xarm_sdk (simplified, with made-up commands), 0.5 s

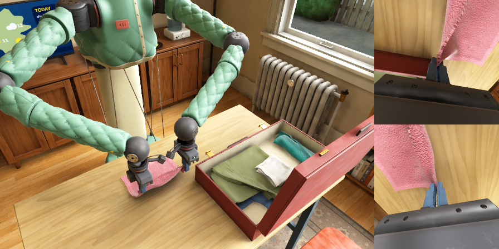R 787 -343 93, 0 0 -100, 100 -6 0, 5. L 800 -145 94, 0 0 -100, -100 6 0, 3. Base. Camera 1410 -603 939, -62 47 -63, 60 80 1
right.set_servo_cartesian([787.5, -343.1, 93.3, -179.9, 0.0, 86.7])
right.set_gripper_position(38)
left.set_servo_cartesian([799.7, -145.1, 93.5, -179.8, 0.2, -93.4])
left.set_gripper_position(26)
base.move(0.0, 0.0, 0.0)

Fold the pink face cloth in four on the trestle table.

right.set_servo_cartesian([752.2, -343.5, 100.0, -177.8, 0.1, 86.8])
right.set_gripper_position(50)
left.set_servo_cartesian([762.5, -144.8, 98.9, -181.9, -0.1, -93.4])
left.set_gripper_position(43)
